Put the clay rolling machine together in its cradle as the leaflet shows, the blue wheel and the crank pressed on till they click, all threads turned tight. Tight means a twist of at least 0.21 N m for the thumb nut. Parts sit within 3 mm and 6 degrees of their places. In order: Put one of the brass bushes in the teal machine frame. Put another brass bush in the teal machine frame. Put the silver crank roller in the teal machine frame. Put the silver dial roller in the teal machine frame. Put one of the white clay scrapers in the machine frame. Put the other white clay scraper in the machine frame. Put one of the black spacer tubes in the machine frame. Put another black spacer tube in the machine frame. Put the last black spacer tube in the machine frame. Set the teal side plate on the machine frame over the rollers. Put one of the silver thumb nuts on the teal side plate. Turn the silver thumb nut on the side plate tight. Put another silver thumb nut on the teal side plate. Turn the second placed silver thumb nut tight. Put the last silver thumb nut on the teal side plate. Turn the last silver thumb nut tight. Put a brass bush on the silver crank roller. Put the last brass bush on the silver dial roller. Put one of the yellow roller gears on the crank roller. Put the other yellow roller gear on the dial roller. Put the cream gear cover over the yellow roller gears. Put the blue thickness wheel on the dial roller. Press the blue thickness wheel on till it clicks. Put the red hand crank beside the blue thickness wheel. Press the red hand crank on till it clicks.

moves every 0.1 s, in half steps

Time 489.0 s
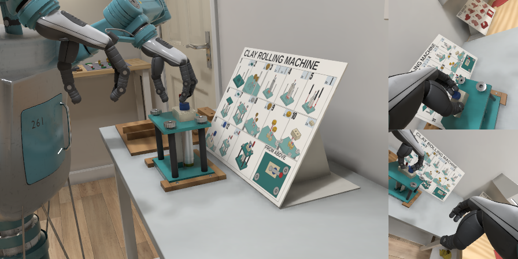C518 R456536414501600500600499508047t515515624i524578625m506578625e391530369 L483554481500600500402500520027t515475624i524432625m507432625e468506560

L502512499
L502512499
L500512500
L498516501
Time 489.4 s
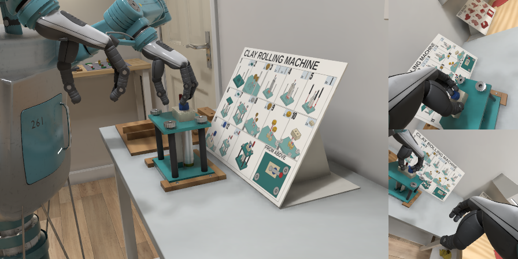C518 R455535414501600500600499508047t515515624i524578625m506578625e390530369 L484555481501600500402501520026t515475624i524432625m507434623e469507560

L498518501m500498502e500500500
L498522501m500497503
L498524501m500496504
L498530501m500494505
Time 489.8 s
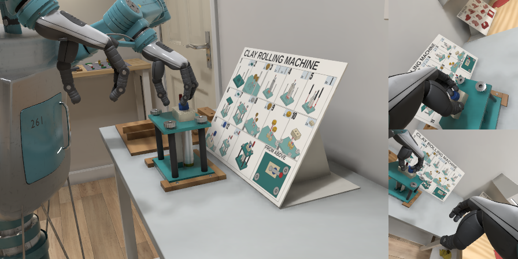C518 R455536414501600500600499508047t515515624i524578625m506578625e390530369 L484556481502600499402502520025t515474624i524432625m506436622e468507560

L498534501
L496536501m500491506
L494540502m500490507
Lm501488508
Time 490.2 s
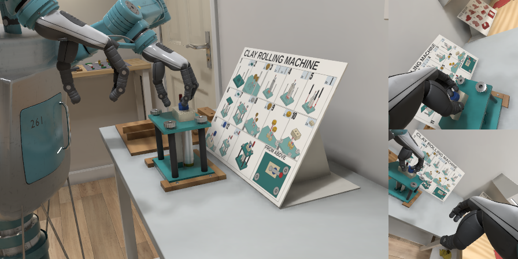C518 R455536414501600500600499508047t515515624i524578625m506578625e390530369 L484556481504600499402504520024t515474624i524432625m506437621e469507560

L494536502m501487509
L494518502m501485510
L494500502m501484510
L497492503m501484508
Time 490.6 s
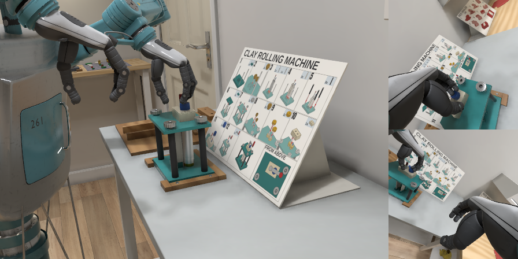C518 R455536414501600500600499508047t515515624i524578625m506578625e390530369 L483554481502600500402502521027t515474624i524432625m506432627e468506559

L499488503
L503490501
Lm500501499
Lm500509496
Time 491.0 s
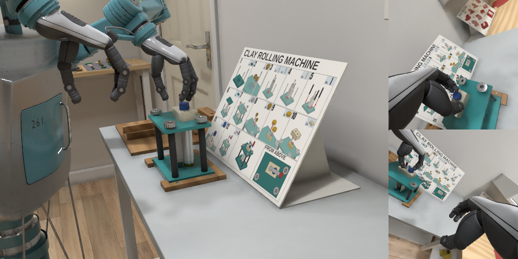C518 R456536414501600500600499508047t515515624i524578625m506578625e390530369 L484552481500600500402500521032t515474624i524432625m507421630e468506560

Lm500510495
hold
Lm500503498
L500498500
L500480500
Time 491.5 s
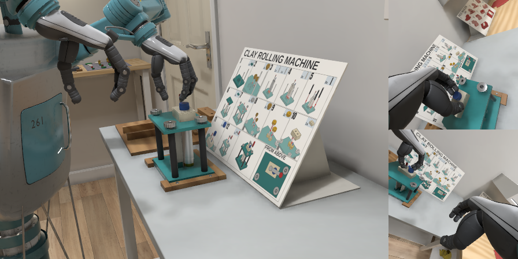C518 R456536414501600500600499508047t515515624i524578625m506578625e390530369 L484552481500600500402500521027t515474624i524432625m507432625e468506560

L500460504
L499450526500502500500
L500452551500504500500e489478556
L500466579500508500500e487486582
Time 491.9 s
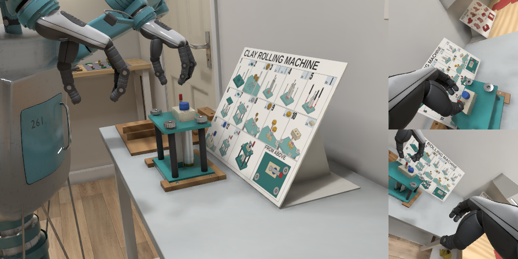C518 R455536414501600500600499508047t515515624i524578625m506578625e390530369 L483544485500600500402500522027t515474624i524432625m507432625e466501566

L499482599500510500500
L499490610500510500500
L499492610501508502500
L499492608503508501500
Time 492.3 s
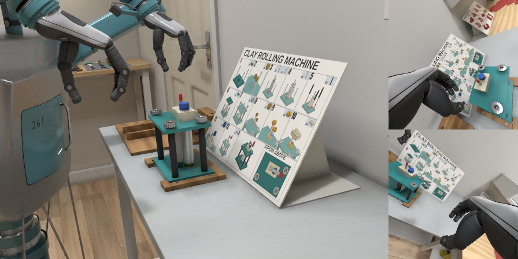C518 R456535414501600500600499508047t515515624i524578625m506578625e391530369 L483539510500600499404501529027t515474624i524432625m507432625e462504590

L499492608503510501500e452524604
L499492610501510502500e443528601
L499490610500508500500e437536597
L501492609500508500500e432536584
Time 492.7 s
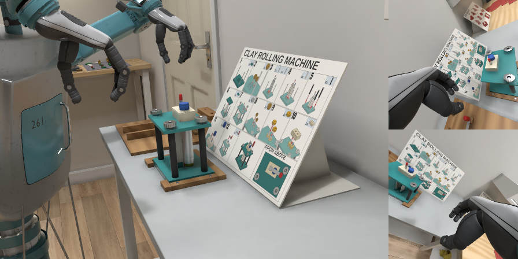C518 R456535414501600500600499508047t515515624i524578625m506578625e390530369 L483537533500600499406501535027t515474624i524432625m507432625e450511612

L500492605501510502500
L499492599503508501500
L500492590502508499500
L501494570
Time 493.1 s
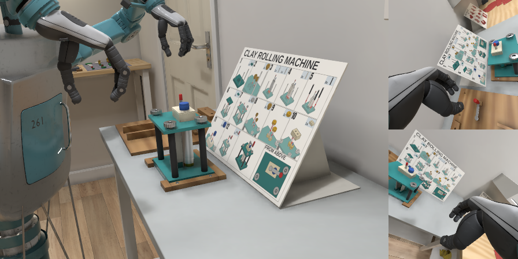C518 R456536414501600500600499508047t515515624i524578625m506578625e390530369 L483536555500600500409501542027t515474624i524432625m507432625e435519626

L500496549500504500500
L499498524
L500500506
hold
